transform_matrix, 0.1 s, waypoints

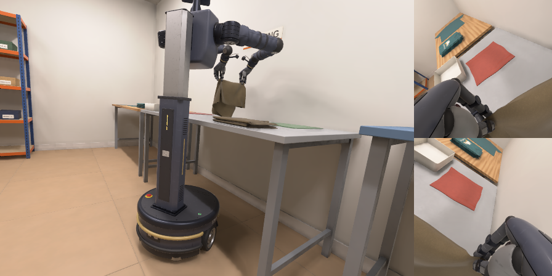R 620 -145 1101, -4 7 -100, 58 82 3, 0, tips 14 35 125, 21 49 125, 5 51 126, -13 47 122, -28 49 109. L 449 -26 1102, 8 -2 -100, -58 -81 -2, 1, tips 18 -36 125, 22 -52 126, 5 -51 125, -13 -47 122, -27 -49 110. Base. Camera -1012 -653 879, 89 43 -16, 45 -89 8
right matrix: -0.815 0.579 -0.041 0.620 0.576 0.815 0.067 -0.145 0.072 0.031 -0.997 1.101; gripper: 0.000; thumb: 0.014 0.035 0.125; index: 0.021 0.049 0.125; middle: 0.005 0.051 0.126; ring: -0.013 0.047 0.122; little: -0.028 0.049 0.109
left matrix: 0.812 -0.579 0.075 0.449 -0.579 -0.815 -0.025 -0.026 0.076 -0.023 -0.997 1.102; gripper: 0.001; thumb: 0.018 -0.036 0.125; index: 0.022 -0.052 0.126; middle: 0.005 -0.051 0.125; ring: -0.013 -0.047 0.122; little: -0.027 -0.049 0.110
base: 0.000 0.000 0.000

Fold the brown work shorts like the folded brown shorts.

right matrix: -0.767 0.641 -0.029 0.622 0.637 0.767 0.076 -0.149 0.070 0.040 -0.997 1.105; thumb: 0.019 0.068 0.110; index: 0.019 0.031 0.117; middle: 0.005 0.041 0.120
left matrix: 0.763 -0.641 0.080 0.461 -0.641 -0.767 -0.025 -0.016 0.077 -0.032 -0.997 1.105; gripper: 0.000; thumb: 0.019 -0.068 0.110; index: 0.018 -0.030 0.116; middle: 0.005 -0.043 0.121
